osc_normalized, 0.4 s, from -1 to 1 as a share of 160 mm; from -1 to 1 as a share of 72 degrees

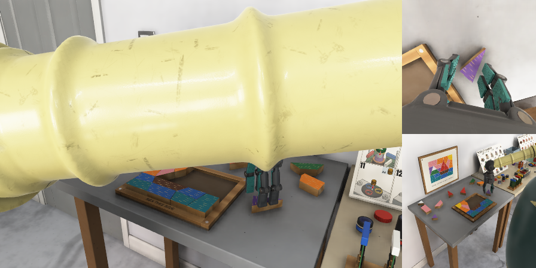R 620 -418 44, -1 1 -100, -68 -73 0, 53. Base. Camera 0 -597 455, 81 45 -38, 48 -87 -1

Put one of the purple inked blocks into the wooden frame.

[0.006, 0.000, -0.066, -0.005, -0.002, 0.007, 0.05, 0.000, 0.000, 0.000]
